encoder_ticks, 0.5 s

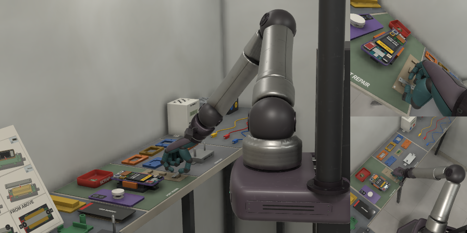R joints 93 56 38 106 31 3 -89, 372 -392 15, 3 -1 -100, 95 -30 3, 7, tips 18 31 106, 18 63 107, 6 44 74, -10 40 66, -21 39 60. Torso joints 700. Camera 44 1336 638, 18 -95 -24, -98 -17 -4
3103,2682,2484,3249,2405,2080,1036,7,18,31,106,18,63,107,6,44,74,-10,40,66,-21,39,60,700

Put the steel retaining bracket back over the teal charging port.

3109,2702,2494,3251,2398,2056,1030,7,18,31,106,18,63,107,7,44,73,-10,40,66,-21,39,59,700
